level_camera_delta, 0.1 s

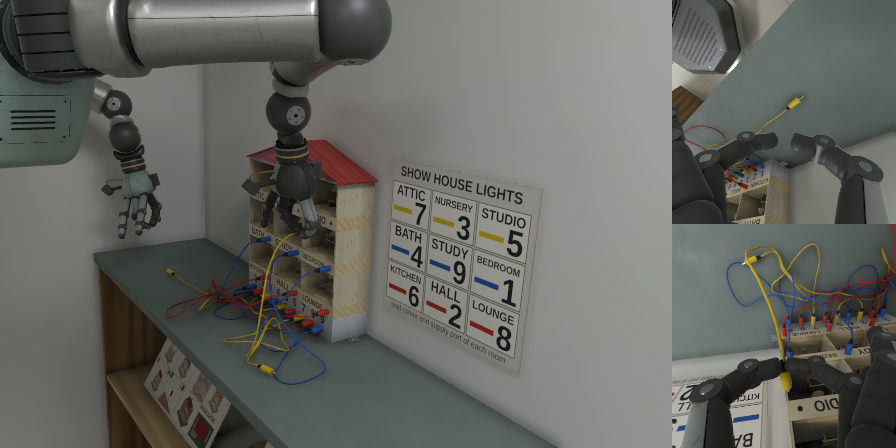R -57 303 1084, 9 98 18, -59 -10 80, 2, tips 0 -11 128, 23 89 139, 0 8 130, -23 91 138. L -454 412 1492, 26 97 -5, 17 1 99, 12, tips 0 16 129, 23 -102 129, 0 -14 131, -23 -103 129. Base. Camera 542, 1 25 97, 100 -4 0

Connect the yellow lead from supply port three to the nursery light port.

R477494541500500500498t500501499i500501500m500497499r500504497 L500499500500500500501t500500500i500500500m500500500r500501500 B500500500
